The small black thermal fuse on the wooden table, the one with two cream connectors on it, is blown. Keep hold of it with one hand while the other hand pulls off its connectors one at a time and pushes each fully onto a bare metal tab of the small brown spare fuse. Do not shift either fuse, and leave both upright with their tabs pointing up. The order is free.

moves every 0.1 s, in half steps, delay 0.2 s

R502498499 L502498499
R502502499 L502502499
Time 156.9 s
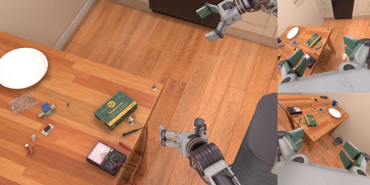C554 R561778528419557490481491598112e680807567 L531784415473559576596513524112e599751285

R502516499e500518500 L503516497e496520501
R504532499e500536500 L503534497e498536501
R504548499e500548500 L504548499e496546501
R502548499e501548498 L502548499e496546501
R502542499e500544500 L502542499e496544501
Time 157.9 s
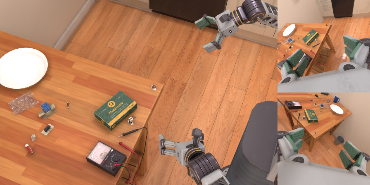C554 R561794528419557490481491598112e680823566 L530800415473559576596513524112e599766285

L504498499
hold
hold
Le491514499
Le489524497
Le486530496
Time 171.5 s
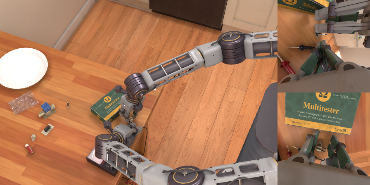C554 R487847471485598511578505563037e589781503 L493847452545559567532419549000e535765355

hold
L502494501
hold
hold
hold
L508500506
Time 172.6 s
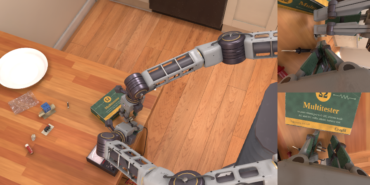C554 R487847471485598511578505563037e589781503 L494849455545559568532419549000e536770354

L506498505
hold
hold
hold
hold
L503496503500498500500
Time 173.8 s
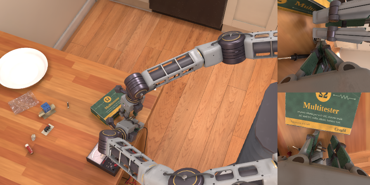C554 R487847471485598511578505563037e589781503 L495850459544559568530419551000e536772356

L502502501
L502504499
L504504501
L504496501
hold
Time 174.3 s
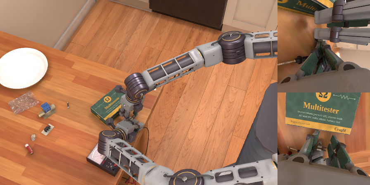C554 R487847471485598511578505563037e589781503 L494851459544558568530419550000e536775357

hold
hold
hold
hold
hold
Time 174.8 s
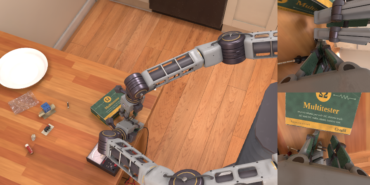C554 R487847471485598511578505563037e589781503 L495851459544559568530419550000e536775357

hold
hold
L502502501498500499500
L502506501497500497500
L502510499496500495500
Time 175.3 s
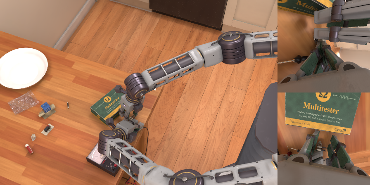C554 R487847471485598511578505563037e589781503 L495851459544559568530419550000e536775357

L502516499496500495500
L502520499494498495500
L502526499494498495500
L504532499494500495500
L504538499
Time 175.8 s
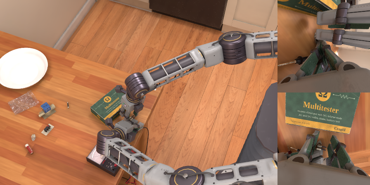C554 R487847471485598511578505563037e589781503 L494851459547558567527418551000e536776360

hold
hold
L504540499
L504544499
hold
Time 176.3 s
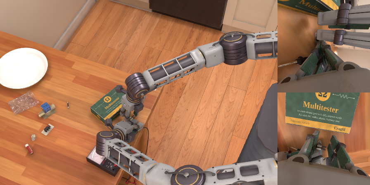C554 R488847471485598511578505563037e589781502 L494852459548556568526417550000e537777361

hold
R499500502
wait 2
R497502503500498500500
R497502503500494500500
R497502503499494498500
R497502503499496498500
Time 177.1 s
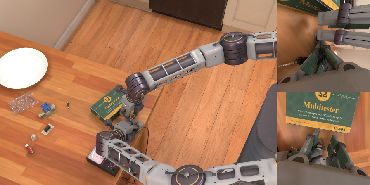C554 R487847471485598511578505563037e589781502 L494852459548556568526417550000e537778362

hold
hold
R499500504498500501462
L504544501
R499500502500500500500
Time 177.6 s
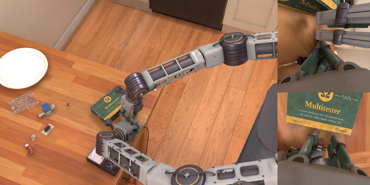C554 R487847471485598510575505565037e589780501 L494852459548556568526417549000e537778362

hold
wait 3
R499498502
R497494505
R497490505
R497486505
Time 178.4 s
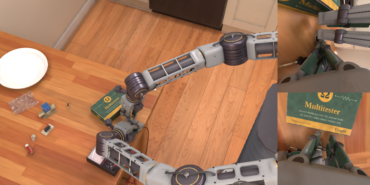C554 R487847471485598510575505565027e589780501 L494852459548556568526417550000e537778362

R497480505
R497478505
R497476505
R497474505 L506544498
R497472505
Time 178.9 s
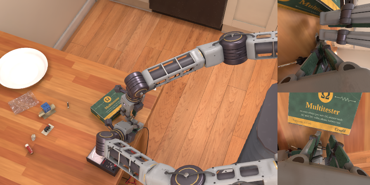C554 R487846471485598510575505566027e589780502 L494852459548556568526417549000e537778362

R499484502
R499494502
L504544501
hold
hold
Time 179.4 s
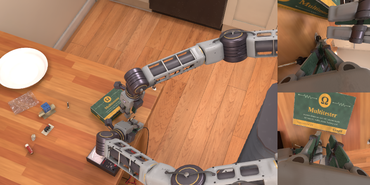C554 R487841471485598510575505565027e588778503 L494852459548556568526417550000e537778362

hold
hold
R497502503
R495504504 L506544498
R495504504
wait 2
